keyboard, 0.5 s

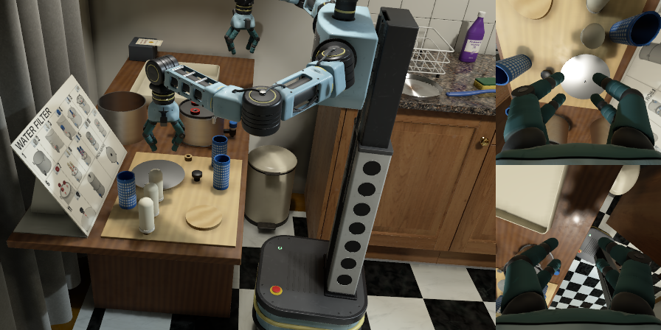R 20 640 1785, 0 100 -1, 92 1 38, 55, tips 18 -36 131, 19 36 131, -19 36 131, -19 -36 131. L -184 721 1203, 0 100 1, -99 0 -14, 39, tips 18 28 131, 19 -28 131, -19 -28 131, -19 28 131. Base. Camera 1681, 4 54 84, 100 -7 0

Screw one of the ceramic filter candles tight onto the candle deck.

L> a10 f3 s47 q6
